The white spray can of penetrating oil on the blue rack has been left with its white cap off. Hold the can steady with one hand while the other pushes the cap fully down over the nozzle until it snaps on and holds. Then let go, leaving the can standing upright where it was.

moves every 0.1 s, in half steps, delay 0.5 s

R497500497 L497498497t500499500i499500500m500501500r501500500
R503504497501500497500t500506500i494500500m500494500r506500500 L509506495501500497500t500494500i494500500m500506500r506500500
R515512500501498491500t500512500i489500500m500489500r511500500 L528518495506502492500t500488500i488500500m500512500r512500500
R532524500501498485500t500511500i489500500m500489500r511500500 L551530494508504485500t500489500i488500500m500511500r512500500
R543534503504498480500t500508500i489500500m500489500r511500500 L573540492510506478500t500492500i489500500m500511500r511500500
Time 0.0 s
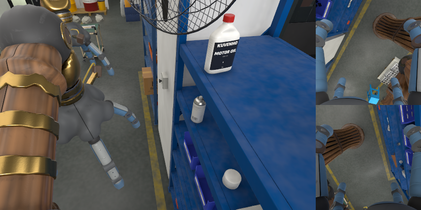C541 R463595319502599514559510420195t500390679i609500679m500609679r391500679e472568214 L429594401509599490494490401195t500610679i610500679m500390679r390500679e370571484

R550538505505496477500t500505500i489500500m500489500r511500500 L584548492513506475500t500495500i489500500m500511500r511500500e537502499
R550538505503496476500t500505500i489500500m500489500r511500500 L587546491515506474500t500495500i489500500m500511500r511500500e535498497
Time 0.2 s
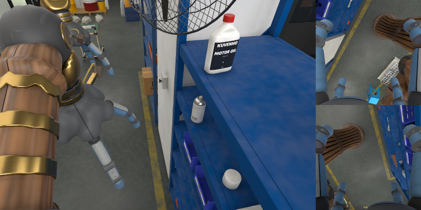C541 R463595319503599514559510420195t500391679i609500679m500609679r391500679e472568214 L429594401509599490494490401195t500609679i609500679m500391679r391500679e370571484

R548540506503496476500t500506500i489500500m500489500r511500500 L588542493514506472500t500494500i489500500m500511500r511500500e539502498
R547540508503496476500t500507500i489500500m500489500r511500500 L587540496514508472500t500493500i489500500m500511500r511500500e549512501
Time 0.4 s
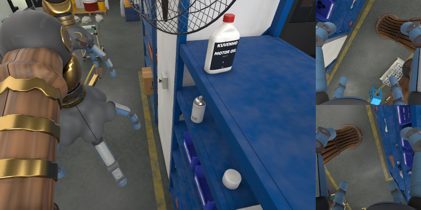C541 R466597319507599515560508421181t500400679i601500679m500601679r399500679e472569214 L434596400513599492492493401181t500600679i600500679m500400679r400500679e372571484

R545538509502496474500t500508500i489500500m500489500r511500500 L587536498512508473500t500492500i489500500m500511500r511500500e574536508
R546538513502496474500t500508500i489500500m500489500r511500500 L592532500512508473500t500491500i488500500m500511500r511500500e574540508
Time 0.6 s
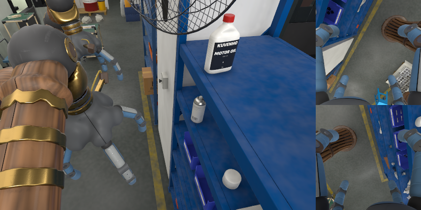C541 R471601320514598516561504421170t500404679i594500679m500594679r406500679e473571213 L443602400521598496489498401170t500596679i594500679m500406679r406500679e376572484

R548540514502496474500t500509500i489500500m500489500r511500500 L595530503510508472500t500491500i489500500m500511500r511500500
R548542514500496475500t500509500i496500500m500496500r504500500 L594528506510508472500t500491500i495500500m500505500r505500500
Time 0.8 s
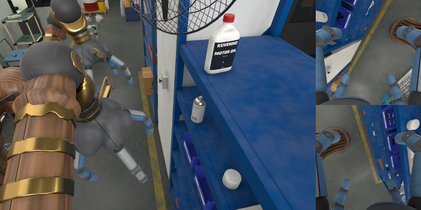C541 R478606321522596517563499422160t500408679i587500679m500587679r413500679e474573212 L454607400529596501487505401159t500592679i587500679m500413679r413500679e380572483

R547540515500496475500t500509500i496500500m500496500r504500500 L591526509510510472500t500491500i497500500m500504500r504500500
R545538515500496475500t500509500e517524507 L590524513510512472500t500491500
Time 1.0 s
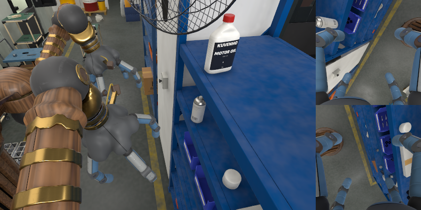C541 R484610322530594518564494423148t500412679i581500679m500581679r419500679e475575211 L464611400538592505485511402148t500588679i580500679m500420679r420500679e385572483

R545538517500496475500t500499500i497500500m500497500r503500500e535552516 L589526522507512470500t500501500i495500500m500505500r505500500
R548538518500496475500t500502499i491500499m500491499r509500499e533552519 L587532531505514469500t500496500i489500499m500511499r511500499
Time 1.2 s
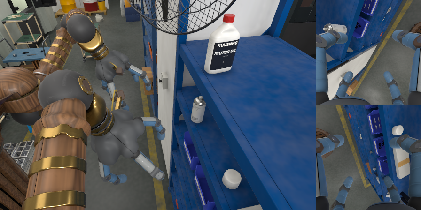C541 R492616324541589519564487424133t500419679i572500679m500572679r428500679e476578211 L478616400549587507483518403132t500580679i571500679m500428679r428500679e396578484

R548540520500496475500t500503500i499500500m500499500r501500500 L582540539505516469500t500499500i499500500m500501500r501500500e489582531
R548540520498498473500t500506499i495500499m500495499r505500499 L573546550505518469500t500491499i494500499m500506499r506500499e470584531
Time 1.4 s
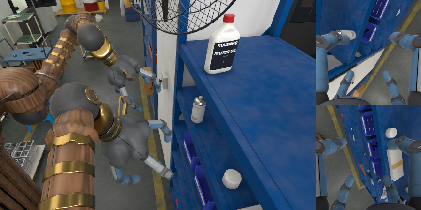C541 R498620326548585519564481425125t500425679i570500679m500570679r430500679e477579211 L489619402557582509482523404124t500574679i569500679m500430679r431500679e399581484

R545538517498498473500t500503500i504500500m500504500r496500500 L556554558504520467500t500498499i506500500m500494500r494500500e447608538
R543536518498496475500i503500500m500503500r497500500 L542562566504522467500
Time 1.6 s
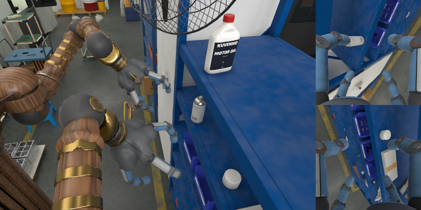C541 R502623328554582520563476426120t500429679i569500679m500569679r431500679e478580212 L498621403563577509480527406119t500571679i569500679m500431679r432500679e401583485

R547536515498496475500 L528566569505524469500t500502500
R550536513498496475500 L517570572503524470500i502500500m500498500
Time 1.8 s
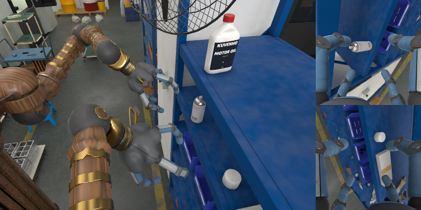C541 R508628330561577520562470427117t500428679i565500679m500565679r435500679e482586214 L508625406571570506478530407113t500571679i562500679m500437679r438500679e402590487

R552538511498496475500e514526512 L508568571504524472500
R553538508498496475500e512524513 L503562568506526473500
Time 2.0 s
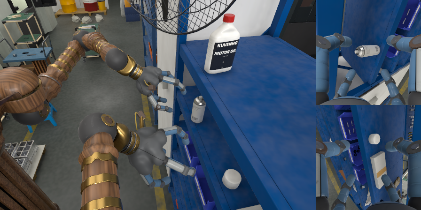C541 R515632332568571520559464428112t500432679i564500679m500564679r436500679e484588216 L517630412578562502475535410109t500566679i562500678m500438678r438500678e399598491

R554536506498496475500e514532510 L499552563509526474500
R554536504498496475500e515536508 L498542559509526476500
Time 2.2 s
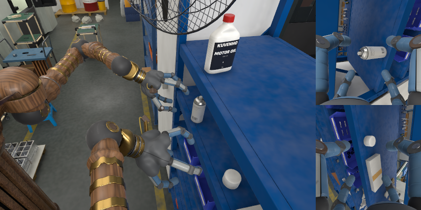C541 R522637335575563520556456429115t500432679i567500679m500567679r433500679e486591218 L522639421586551494470540413115t500567678i567500679m500433679r433500679e386619496

R551536503498496475500e514534512 L500530552509524476500
R549536503497496476500e515534514 L500516546512524477500
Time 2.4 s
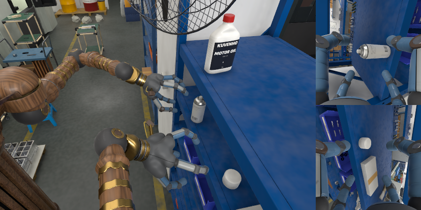C541 R526640337579558521554452430115t500432679i567500679m500567679r433500679e487593219 L523645428589544489468543416115t500568678i568500679m500432679r433500679e381627497

R547534504497496478500e513536515 L501504542512522479500
R543530503498498482500e512532513 L503494535511518482500
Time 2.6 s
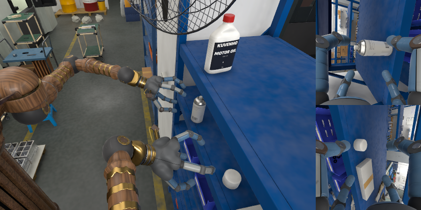C541 R535645338585549521549445432115t500432679i567500679m500567679r433500679e489597221 L524652436592533479463551422115t500568678i568500679m500433679r432500679e366638496

R534524500497498484500e510530512 L503492524508514485500
R523516499498498488500e508536506 L502492514505510490500
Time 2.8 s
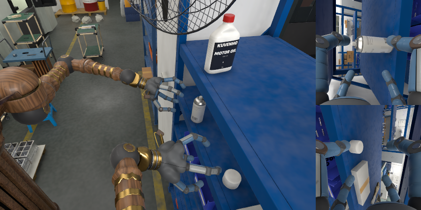C541 R539648339587543522546442433115t500432679i567500679m500567679r433500679e490599221 L524655441592528473461555426116t500568678i568500679m500432679r432500679e363636496

R512510498e506538498 L498494507505506494500
R501502497501500497500e504520499
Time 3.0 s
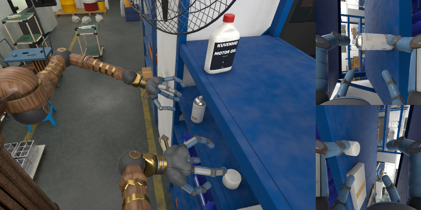C541 R545652340591536523541437434115t500432679i567500679m500567679r433500679e491602222 L525657446591521466460562433116t500568678i568500679m500432679r432500679e361626497

R496498495
L496498495
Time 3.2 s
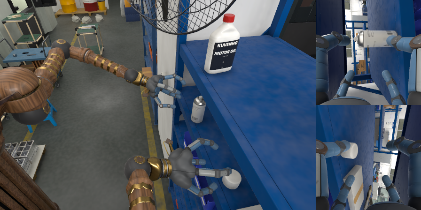C541 R550655341593530523537434435115t500432679i567500679m500567679r433500679e493605224 L525656449590517460460567437116t500568678i568500679m500433679r432500679e363613496

hold
hold
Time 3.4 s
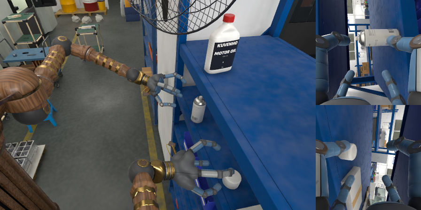C541 R553657341593527523536432436115t500432679i567500679m500567679r433500679e493609224 L526655451589514458460569440116t500568678i568500679m500433679r432500679e365608496

hold
R498498494 L498496492
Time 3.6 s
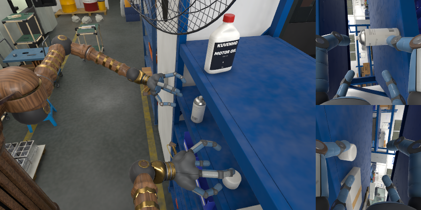C541 R553657341594526523535432436115t500432679i567500679m500567679r433500679e494611224 L526655451589514457460570441116t500568678i568500679m500433679r432500679e366607496

hold
hold
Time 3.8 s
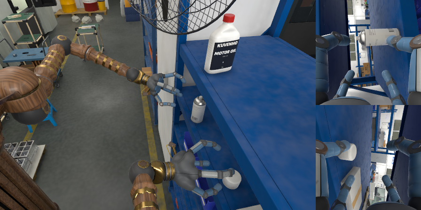C541 R553657341594526523535432436115t500432679i567500679m500567679r433500679e494611224 L525655451589514457460570441116t500568678i568500679m500433679r432500679e366607496

hold
hold
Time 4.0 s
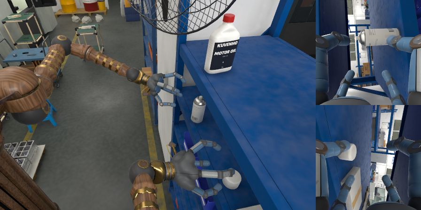C541 R553657341594526523535432436115t500432679i567500679m500567679r433500679e494611224 L526655451589514457460570441116t500568678i568500679m500433679r432500679e366607496

R514512498
R534526500499498498500e504518505
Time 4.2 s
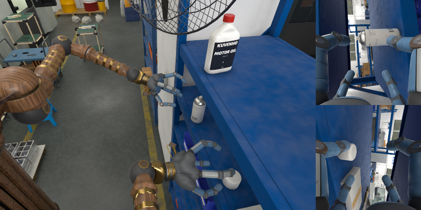C541 R553657341594526523535432436115t500432679i567500679m500567679r433500679e494611223 L526655451589514457460570441116t500568678i568500679m500433679r432500679e366608496

R546536500499496498500e504522505
R552542500500496500500e504528499
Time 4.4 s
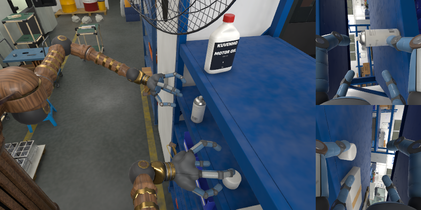C541 R553657340594526523535432436115t500432679i567500679m500567679r433500679e494611223 L526655450589514457460570441116t500568678i568500679m500433679r432500679e366608496

R551540501500496500500e504530507
R544534501500496500500e506524506 Le512492498
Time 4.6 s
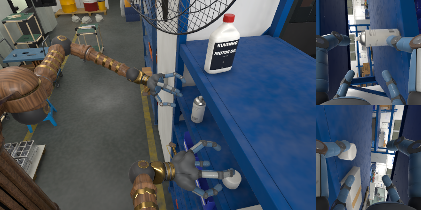C541 R554658341594526523535432436115t500432679i567500679m500567679r433500679e494612223 L525655451589514457460570440116t500568678i568500679m500433679r432500679e366607496

R536524501e504520507
R528516504e506516511
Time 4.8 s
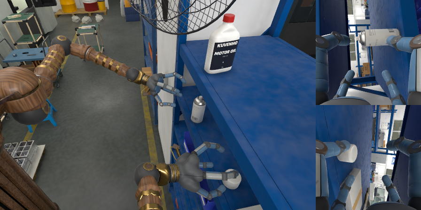C541 R560662341594526524535431436115t500432679i567500679m500567679r433500679e494614224 L526655451589514457460570440116t500568678i568500679m500433679r432500679e366608496

R520512502500498500500e504510507
R513504500e502504506
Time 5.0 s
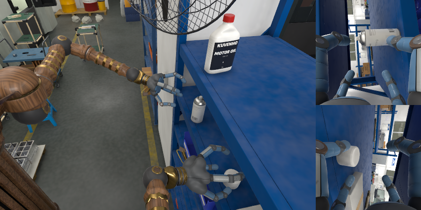C541 R566667342593526525536431437115t500432679i568500679m500567679r433500679e494617224 L526655451589514457460570441116t500568678i568500679m500433679r432500679e366608496

hold
hold
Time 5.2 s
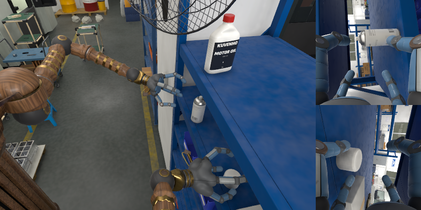C541 R571670342593526526536431437115t500432679i568500679m500567679r433500679e495619225 L526655451589514457460570441116t500568678i568500679m500433679r432500679e366606496

R499494496
hold
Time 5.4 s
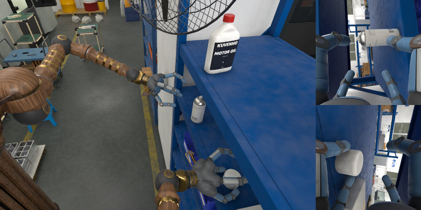C541 R573671343593526526537431437115t500432679i567500679m500567679r433500679e495620226 L526655451589514457460570440116t500568678i568500679m500433679r432500679e366606496

hold
hold
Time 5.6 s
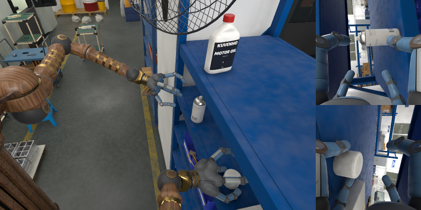C541 R574672343593526527537431438115t500432679i567500679m500567679r433500679e495621226 L526656451589514457460570440116t500568678i568500679m500433679r432500679e366607496

R497496497
R495496497
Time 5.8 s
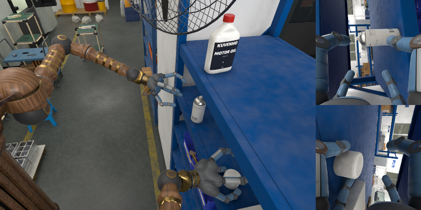C541 R574672343593526527537431437115t500432679i567500679m500567679r433500679e495621226 L526655451589514457460570441116t500568678i568500679m500433679r432500679e366606495

hold
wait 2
R499500496t500505500i495500500m500495500r505500500 L510506486499502496500
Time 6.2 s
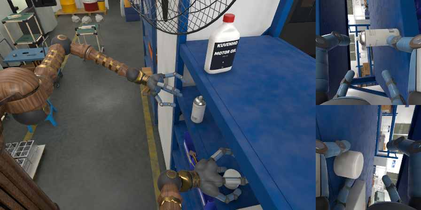C541 R574672343593526527537431437115t500432679i567500679m500567679r433500679e495621226 L526655451589514457460570441116t500568678i568500679m500433679r432500679e366607496

R501500496502498499500 L526516475498502494500
R501500497t500505500i495500500m500495500r505500500 L538528467498500494500
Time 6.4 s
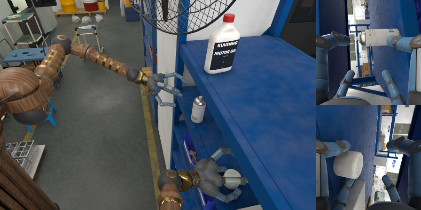C541 R574671343593526527537431437115t500432679i567500679m500567679r433500679e495621226 L526655451589514457460570440116t500568678i568500679m500433679r432500679e366606496

Rt500505500i495500500m500495500r505500500 L545536465496500493500
Rt500505500i495500500m500495500r505500500 L547538462495502491500
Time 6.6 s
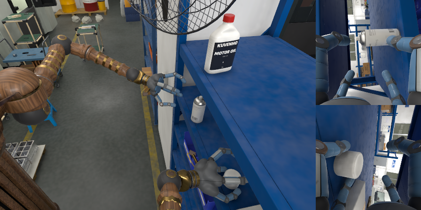C541 R574671343593526527537431437115t500432679i567500679m500567679r433500679e495621226 L526655451589514457460570441116t500568678i568500679m500433679r432500679e366606496

Rt500505500i495500500m500495500r505500500 L547534462497500490500
Rt500505500i495500500m500495500r505500500 L543526463498500492500
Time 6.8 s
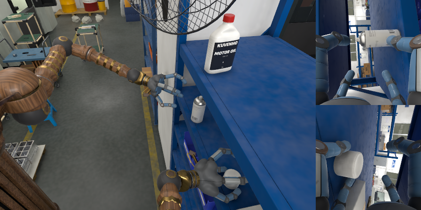C541 R574671343593526527537432437109t500436679i564500679m500564679r436500679e495621225 L528657448589512456461570440116t500568678i568500679m500433679r432500679e369612496

R494496495t500505500i495500500m500495500r505500500 L540516466496500493500
R490484501t500499500i495500500m500495500r500499500 L533508471
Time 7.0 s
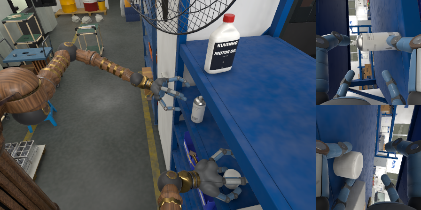C541 R574672343593526528537432437105t500438679i563500679m500563679r437500679e495621225 L532660446589510456463570440116t500568678i568500679m500433679r432500679e371617497

R486472509i495500500m500495500r499499500e505484517 L527504479499500496500t500497500i497500500m500503500r503500500
R476464524i495500500m500495500e510478531 L520500485t500492500i492500500m500508500r508500500
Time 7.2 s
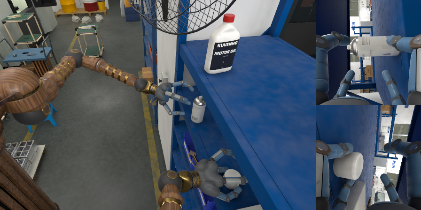C541 R575672344593526528538432437098t500442679i559500679m500559679r441500679e495621225 L540665441589505455465571439116t500568678i568500679m500433679r432500679e378633497

R466460538i495500500m500495500e512482538 L512500490499498498500t500488500i488500500m500512500r512500500
R458462553i495500500m500495500e515484554 L504498492t500488500i488500500m500512500r512500500
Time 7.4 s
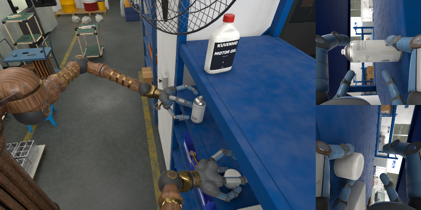C541 R574672344593526528538432437093t500444679i556500679m500556679r442501679e495621225 L545667437589502455467571438116t500568678i568500679m500433679r432500679e383640496

R456460560500502500500i495500500m500495500e517484560 L499498496t500501500i499500500m500501500r501500500
R455460563i495500500m500495500e517488566 Lt500498499i496500499m501505499r505501499
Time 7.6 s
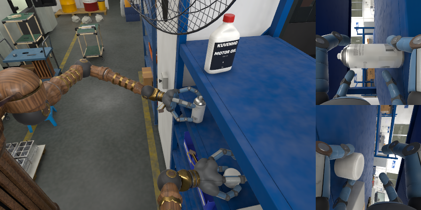C541 R574670344593526528538432437091t500443679i554500679m500554679r442501679e495621225 L547668435589501455467571437115t500568678i568500679m500433679r432500679e385642495

R456460560i495500500m500495500e514486565 Lt500492498i489499497m501513497r512501497
R455462558i495500500m500495500e512486563 Lt500488497i484499496m501517496r517501496
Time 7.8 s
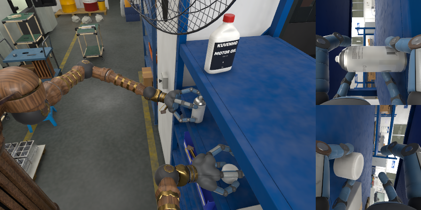C541 R571666348593526528538432437090t500441679i551500679m500551679r441501679e496618228 L550668434589500455468571437106t500562679i563500679m500437679r437500679e388644494

R454460559i495500500m500495500e510486564
R454458561i495500500m500495500e508486571 Li487497497m503513497r513503497
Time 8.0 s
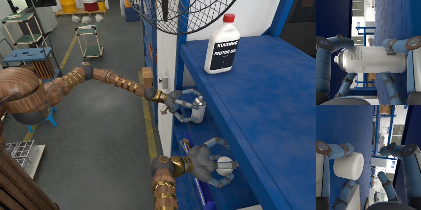C541 R566662354593526528538432437087t500441679i548500679m500548679r441500679e497616233 L550668434589500455468571437095t500557679i557500679m499442679r442499679e388646494

R454458561i495500500m500495500e505484570 Lm505513496r513505496
R454460561i495500500m500495500e503488570 Li489496497
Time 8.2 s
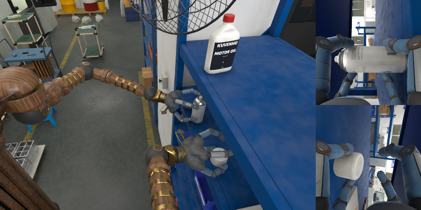C541 R562657362593526527537432437084t500441679i545500679m500545679r441500679e499614239 L550668434589500455468571437096t500558678i557501678m499443679r443500679e388646494

R456458560i495500500m500495500e501486569 Lm506512497r513506497
R459458561i495500500m500495500e498484572
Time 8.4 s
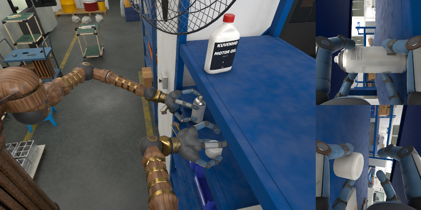C541 R556652370593526527537432437080t500441679i541500679m500541679r441500679e501611250 L550668434589500455468571437091t500556678i554502678m497446678r445498678e388647494

R457460562i495500500m500495500e496488573 Li489494497r512507497
R457464564i495500500m500495500e493490576 L496492495
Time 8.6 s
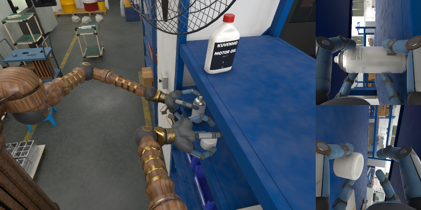C541 R552649376593526527537432437078t500441679i539500679m500539679r441500679e501610254 L550668434589500455468571437090t500556678i553502678m497446678r445498678e388647494

R460466565i495500500m500495500e490488574 L496488495
R465468570i495500500m500495500e487492578 L490486495m507512497r513508497
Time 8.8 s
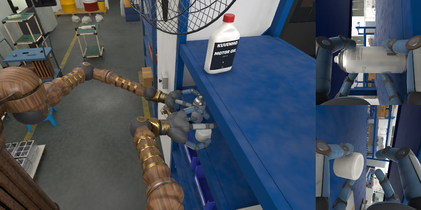C541 R548644383593526527537432437075t500441679i536500679m500536679r441500679e501608261 L550668434589500455468571437090t500556678i553503678m497446678r446498678e388647494

R468470571i494500500m500494500e484494581 L483488493
R473476574i494500500m500494500e482500577 L475492493
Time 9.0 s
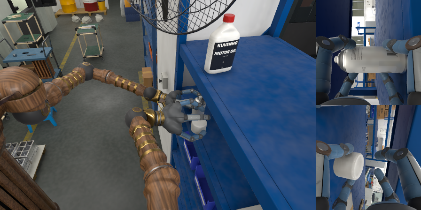C541 R543640390593526527537432437072t500441679i533500679m500533679r441500679e501606269 L550668434589500455468571437090t500556678i554503678m497446678r446498678e388647494

R477478574i494500500m500494500e480502576 L468494493
R486486567i494500500m500494500e480508569 L470500493i489493497m509512497r513509496
